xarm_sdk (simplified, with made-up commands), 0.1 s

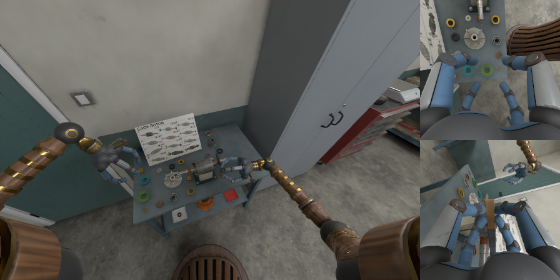R 561 -74 164, -14 99 -5, 87 15 48, 24, tips 0 -23 176, 22 3 175, 5 21 175, -20 -2 174. L 495 399 282, 0 -42 -91, -47 -80 37, 79, tips 0 49 179, 50 0 179, 0 -50 179, -49 0 179. Base. Head 0 46. Camera 118 2 895, 69 0 -72, 0 -100 0
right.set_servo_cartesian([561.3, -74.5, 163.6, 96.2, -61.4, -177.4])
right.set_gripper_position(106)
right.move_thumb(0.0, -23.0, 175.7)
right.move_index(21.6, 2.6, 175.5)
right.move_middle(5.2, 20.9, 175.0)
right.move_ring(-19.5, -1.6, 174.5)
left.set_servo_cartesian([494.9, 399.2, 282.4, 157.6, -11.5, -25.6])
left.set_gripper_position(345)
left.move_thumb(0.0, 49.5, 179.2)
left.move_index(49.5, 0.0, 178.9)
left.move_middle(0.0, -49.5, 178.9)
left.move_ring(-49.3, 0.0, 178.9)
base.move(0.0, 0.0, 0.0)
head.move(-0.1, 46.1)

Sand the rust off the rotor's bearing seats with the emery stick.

right.set_servo_cartesian([543.2, -76.6, 190.5, 105.7, -70.4, -186.5])
right.set_gripper_position(40)
right.move_thumb(2.0, -13.8, 170.4)
right.move_index(6.6, -11.4, 166.4)
right.move_middle(-12.0, 7.1, 166.8)
right.move_ring(-9.5, 11.3, 168.4)
left.set_servo_cartesian([492.4, 398.9, 283.9, 157.7, -11.6, -25.6])
left.set_gripper_position(346)
left.move_thumb(0.0, 49.7, 179.3)
left.move_index(49.9, 0.0, 179.0)
left.move_middle(0.0, -49.9, 179.0)
left.move_ring(-49.7, 0.0, 179.0)
base.move(-0.1, 0.0, 0.0)
head.move(-0.2, 46.2)
